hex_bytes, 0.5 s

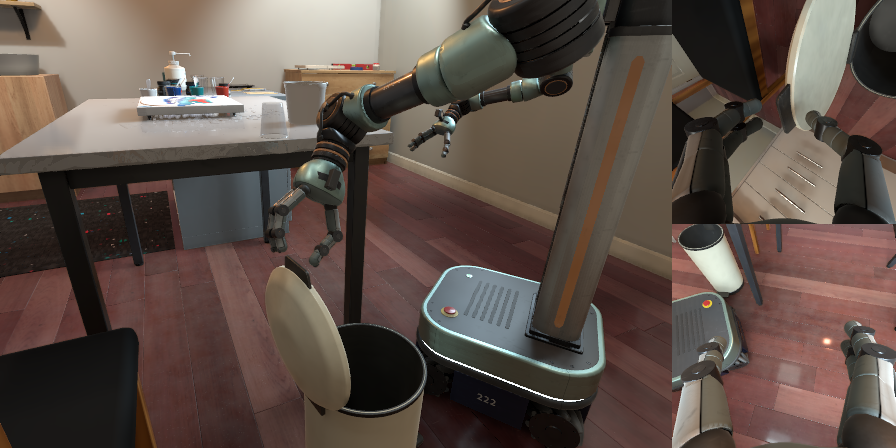R 347 289 1395, -58 67 -46, -64 -3 77, 126, tips 0 -75 146, 12 74 147, -12 74 147. L -55 268 524, -29 77 -57, 80 52 29, 48, tips 0 33 145, 12 -32 147, -12 -32 146. Camera 896, 1 39 92, 100 -2 0

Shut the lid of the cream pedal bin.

80080080080080080000080080080080080080080080080083498293083580B7AA9E3800800800800800800800800800
